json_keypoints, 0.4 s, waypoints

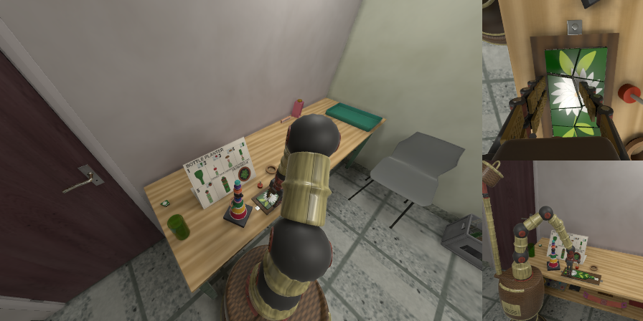R 316 -349 41, 12 0 -99, 99 -2 12, 55. Base. Camera 37 134 892, 54 -46 -70, -64 -77 0
{"arm": {"points": [302.2, -348.5, 159.8, 278.8, -347.9, 36.2, 353.4, -349.5, 44.9]}, "base": [0.0, 0.0, 0.000]}

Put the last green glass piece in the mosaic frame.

{"arm": {"points": [302.2, -326.1, 294.1, 286.6, -336.5, 169.8, 355.9, -360.6, 185.8]}}
